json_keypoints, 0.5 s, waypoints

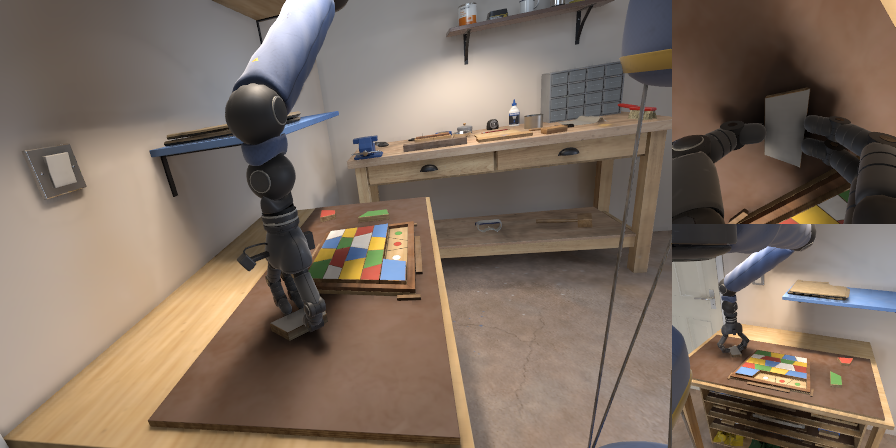R 775 -146 31, 1 0 -100, 42 -91 0, 43, tips 0 -33 159, 15 32 160, -15 33 160. Base. Camera 718 419 388, -6 -94 -32, -98 11 -16
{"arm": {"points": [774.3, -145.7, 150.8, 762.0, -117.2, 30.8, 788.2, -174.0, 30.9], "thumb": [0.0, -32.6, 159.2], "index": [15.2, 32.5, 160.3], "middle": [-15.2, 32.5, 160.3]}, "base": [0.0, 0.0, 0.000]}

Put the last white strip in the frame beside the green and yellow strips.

{"arm": {"points": [773.6, -146.9, 167.1, 764.4, -124.9, 47.1, 784.0, -168.5, 47.1], "thumb": [0.0, -24.3, 156.2], "index": [15.2, 26.9, 158.4], "middle": [-15.2, 27.0, 158.4]}}
